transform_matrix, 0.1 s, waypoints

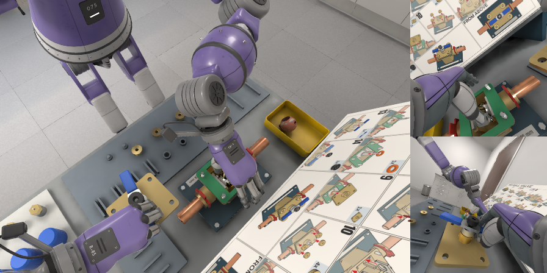R 519 -184 143, -7 46 -89, 25 87 43, 0, tips 16 45 121, 24 52 124, 5 41 119, -11 43 56. L 561 -13 75, 4 0 -100, -100 3 -4, 87, tips 15 -4 124, 21 -105 124, 4 -106 125, -12 -107 122. Base. Camera 655 -160 605, -37 30 -88, 66 75 -2
right matrix: -0.967 0.246 -0.069 0.519 0.188 0.869 0.458 -0.184 0.172 0.430 -0.886 0.143; gripper: 0.000; thumb: 0.016 0.045 0.121; index: 0.024 0.052 0.124; middle: 0.005 0.041 0.119; ring: -0.011 0.043 0.056
left matrix: -0.026 -0.999 0.036 0.561 -1.000 0.026 -0.001 -0.013 0.000 -0.036 -0.999 0.075; gripper: 0.087; thumb: 0.015 -0.004 0.124; index: 0.021 -0.105 0.124; middle: 0.004 -0.106 0.125; ring: -0.012 -0.107 0.122
base: 0.000 0.000 0.000

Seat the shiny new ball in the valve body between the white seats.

right matrix: -0.969 0.236 -0.069 0.518 0.179 0.871 0.458 -0.185 0.168 0.431 -0.886 0.146; thumb: 0.018 0.071 0.108; index: 0.017 0.030 0.112; middle: 0.004 0.034 0.113; ring: -0.011 0.044 0.056
left matrix: -0.041 -0.999 0.035 0.559 -0.999 0.041 -0.002 -0.014 0.001 -0.035 -0.999 0.064; gripper: 0.086; thumb: 0.014 -0.005 0.124
